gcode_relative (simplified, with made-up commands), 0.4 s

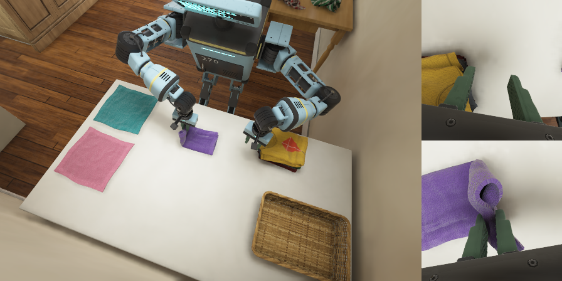R 484 -53 88, -1 -6 -100, 0 -100 6, 12. L 492 282 147, 0 0 -100, -31 -95 0, 45. Base. Camera 962 191 969, -45 -10 -88, -31 95 5

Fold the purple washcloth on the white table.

T1 G91 G1 X0.0 Y0.0 Z0.0 A0.0 B0.0 C0.0 S6.3
M100 (base) 0.0 53.9 0.0
